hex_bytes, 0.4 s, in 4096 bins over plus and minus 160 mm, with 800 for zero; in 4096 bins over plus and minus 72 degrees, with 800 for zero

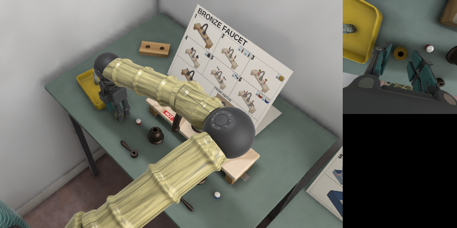R -204 1083 764, 0 100 0, 68 0 -73, 48. Camera 1129, -1 82 57, 100 1 0

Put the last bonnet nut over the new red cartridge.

81F81490A8007EB7FF914
